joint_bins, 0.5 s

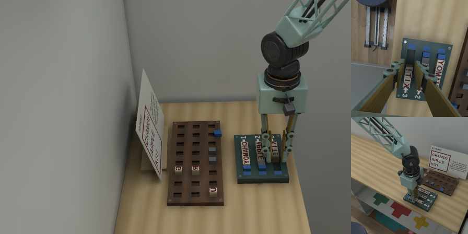R joints -39 40 108 0 32 39, 603 464 928, -1 0 -100, 0 100 0, 29. Torso joints 144. Base. Camera -440 648 1850, 80 7 -60, 4 -100 -6

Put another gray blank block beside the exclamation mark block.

123 126 115 128 143 133 42 128 128 128 128
